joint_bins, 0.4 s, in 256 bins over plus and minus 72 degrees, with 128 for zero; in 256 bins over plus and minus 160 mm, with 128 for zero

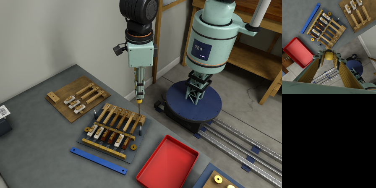R joints -3 39 105 0 37 46, 785 45 226, 0 0 -100, -68 -74 0, 31. Torso joints 148. Base. Camera 1207 422 785, -53 -46 -72, -66 75 1

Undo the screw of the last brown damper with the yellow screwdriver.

128 128 128 127 128 66 31 128 128 128 128
